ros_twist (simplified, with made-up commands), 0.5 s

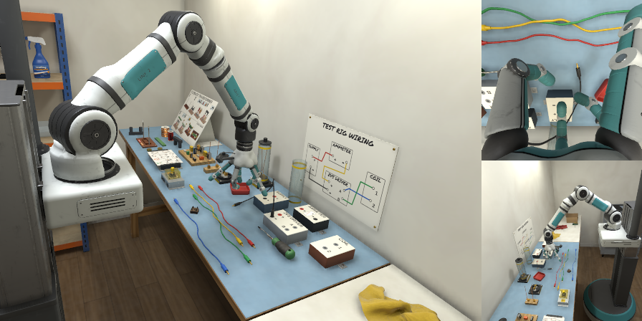R 596 177 112, -2 -1 -100, 83 56 -3, 44, tips 0 -30 132, 112 -37 130, 17 24 133, -18 25 132, -113 -36 129. Base. Camera 2 -814 665, 47 80 -36, 87 -48 7

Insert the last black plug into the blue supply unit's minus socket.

twist: {linear: {x: 0.014, y: 0.023, z: -0.105}, angular: {x: -0.01, y: 0.01, z: 0.42}}
gripper: {position: 0.044}
thumb: {thumb_x: 0.000, thumb_y: 0.000, thumb_z: 0.000}
index: {index_x: 0.000, index_y: 0.000, index_z: 0.000}
middle: {middle_x: 0.000, middle_y: 0.000, middle_z: 0.000}
ring: {ring_x: 0.000, ring_y: 0.000, ring_z: 0.000}
little: {little_x: 0.000, little_y: 0.000, little_z: 0.000}
cmd_vel: {linear: {x: 0.000, y: 0.000}, angular: {z: 0.000}}
